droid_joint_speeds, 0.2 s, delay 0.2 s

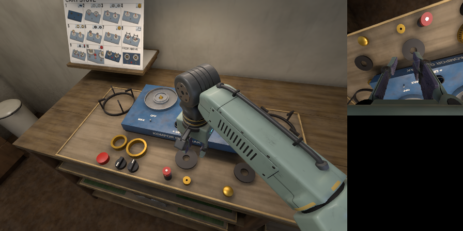R joints 51 95 -78 123 100 -96 67, 620 75 99, 1 0 -100, -9 100 0, 38. Torso joints 618. Base. Camera 390 -68 554, 49 46 -74, 62 -78 -8

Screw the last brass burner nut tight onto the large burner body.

[0.21, -0.18, -0.11, 0.43, -0.16, 0.02, -0.47, 0.68, 0.000, 0.000, 0.000, 0.00]
